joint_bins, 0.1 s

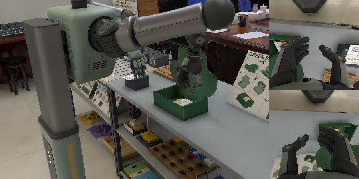R joints 115 56 -117 127 -67 11 66, 424 -217 213, -1 17 -98, -7 98 17, 28, tips 0 -24 145, 23 23 146, 0 22 147, -23 22 146. L joints 100 57 -109 124 -69 3 62, 427 219 161, -1 -18 -98, 8 98 -18, 28, tips 0 24 145, 23 -22 147, 0 -22 146, -23 -22 147. Torso joints 785. Base. Camera -419 -1166 738, 47 79 -38, 84 -53 -7

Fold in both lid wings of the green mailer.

127 124 127 119 128 130 103 56 128 128 128 128 128 128 128 128 128 128 128 128 130 121 128 119 125 132 108 59 128 128 128 128 128 128 128 128 128 128 128 128 128 128 128 128
